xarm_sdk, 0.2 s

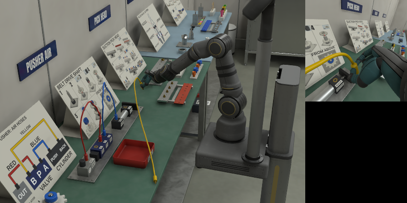R 546 -154 188, 66 13 -74, 33 -94 13, 4, tips 16 27 91, 16 49 92, 5 38 53. Camera -166 1662 1058, 30 -84 -44, -94 -33 -2
arm.set_servo_cartesian([546.0, -154.3, 187.9, 170.0, -41.1, 25.8])
arm.set_gripper_position(37)
arm.move_thumb(15.7, 27.3, 90.8)
arm.move_index(15.5, 48.9, 92.0)
arm.move_middle(5.5, 37.8, 52.5)

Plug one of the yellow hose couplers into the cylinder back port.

arm.set_servo_cartesian([576.9, -157.8, 159.2, 177.6, -52.0, 16.2])
arm.set_gripper_position(0)
arm.move_thumb(17.6, 49.1, 75.5)
arm.move_index(20.2, 27.3, 74.6)
arm.move_middle(5.5, 37.3, 53.2)
